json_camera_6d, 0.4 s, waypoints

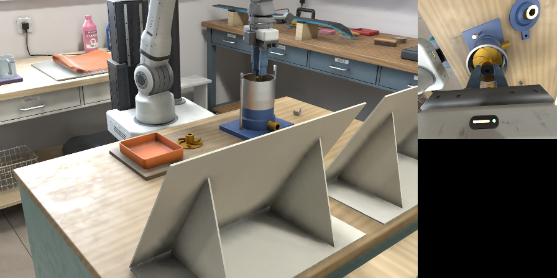R 144 -199 1321, 0 92 39, 45 35 -82, 26. Camera 532, 0 -92 -39
{"arm": {"position": [0.144, -0.199, 1.321], "rotation": [0.892, -0.177, 0.415, 0.451, 0.353, -0.820], "gripper": 0.026}}

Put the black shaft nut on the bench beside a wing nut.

{"arm": {"position": [0.144, -0.201, 1.320], "rotation": [0.390, -0.360, 0.847, 0.921, 0.155, -0.358], "gripper": 0.014}}
